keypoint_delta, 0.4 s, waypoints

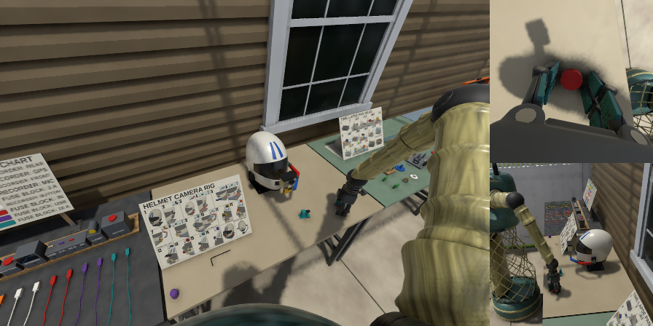R 513 847 629, 1 100 1, -27 1 -96, 51. Base. Head -15 40. Camera 1685, 0 64 76, 100 0 0

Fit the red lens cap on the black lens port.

R500495499489500464510500541 B500500500
